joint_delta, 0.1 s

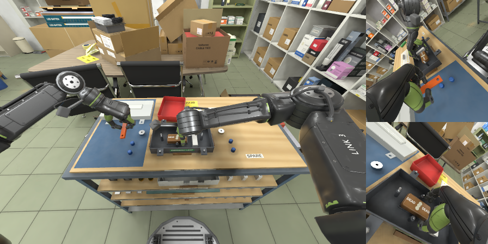R joints 92 20 -101 113 50 -83 98, 452 2 43, 0 1 -100, 100 3 0, 58, tips 15 10 124, 23 83 125, 6 83 125, -10 40 66, -22 39 60. L joints 72 60 -63 96 112 -80 -55, 450 237 96, 0 0 -100, -3 100 0, 6, tips 18 -32 106, 18 -61 108, 6 -45 63, -10 -43 56, -22 -42 50. Torso joints 377. Base. Head 0 46. Camera 103 2 496, 69 0 -72, 0 -100 0

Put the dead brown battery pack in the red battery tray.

R489498493499486503506501t500500500i500500500r500500500l500500500 L498502500502500502500494t500496498i501504498m500500500r500500500l500500500 T501 B500500500
